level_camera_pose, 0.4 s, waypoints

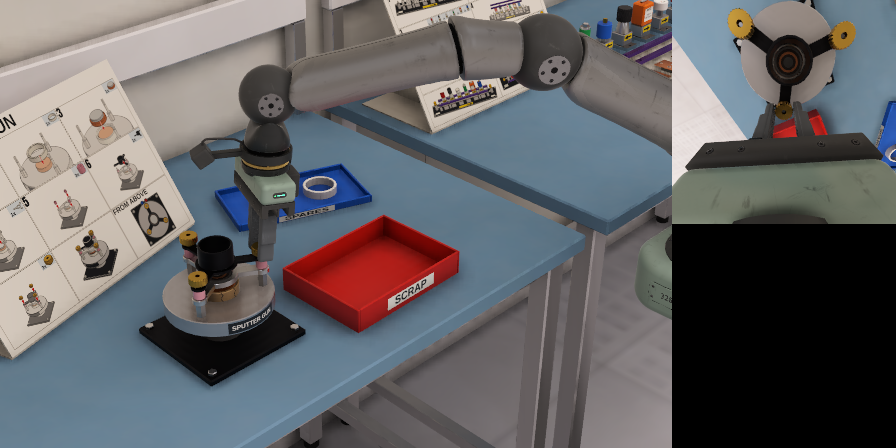R -117 812 1305, -9 99 -4, -40 0 92, 26. Base. Camera 1810, -1 51 86, 100 2 0
R471703576491599496460500592026 B500500500

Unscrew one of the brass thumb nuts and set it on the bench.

R468703574490599497473500596026
